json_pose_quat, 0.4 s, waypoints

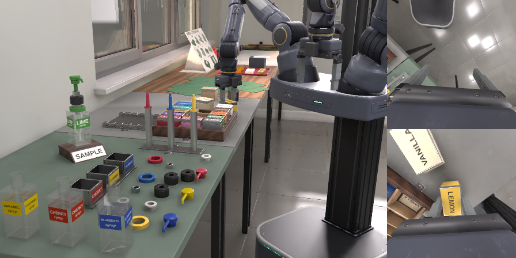R 239 -365 57, 0 0 -100, -100 1 0, 44. L 409 237 259, 0 0 -100, 0 100 0, 110. Base. Camera 1390 1040 495, -54 -79 -29, -82 57 0
{"right": {"position": [0.239, -0.365, 0.057], "rotation": [0.002, -0.704, 0.711, 0.000], "gripper": 0.044}, "left": {"position": [0.409, 0.237, 0.259], "rotation": [0.001, 0.000, -1.000, 0.000], "gripper": 0.110}, "base": [0.000, 0.000, 0.000]}

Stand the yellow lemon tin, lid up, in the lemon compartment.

{"right": {"position": [0.255, -0.359, 0.133], "rotation": [0.001, -0.649, 0.760, 0.000], "gripper": 0.039}, "left": {"rotation": [0.000, 0.000, -1.000, 0.000]}}
